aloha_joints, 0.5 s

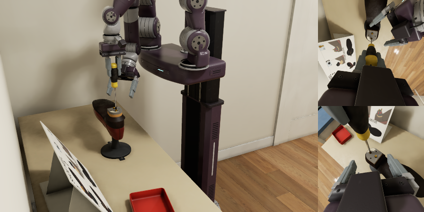R joints -40 12 47 124 0 -47 0, 341 47 278, 54 45 -71, 64 -77 0, 94. L joints -18 4 26 105 -1 45 -81, 382 86 389, 1 1 -100, -99 16 0, 29. Torso joints 837. Base. Camera 897 1264 795, -48 -78 -40, -85 53 -1
[-0.316, 0.067, 0.455, 1.828, -0.013, 0.788, -1.409, 0.30, -0.694, 0.201, 0.820, 2.157, -0.006, -0.814, 0.003, 1.00, 0.837, 0.000, 0.000, 0.000]

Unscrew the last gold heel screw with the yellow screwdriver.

[-0.320, 0.055, 0.462, 1.842, -0.010, 0.777, -0.210, 0.00, -0.694, 0.201, 0.819, 2.157, -0.006, -0.812, 0.003, 1.00, 0.836, 0.000, 0.000, 0.000]
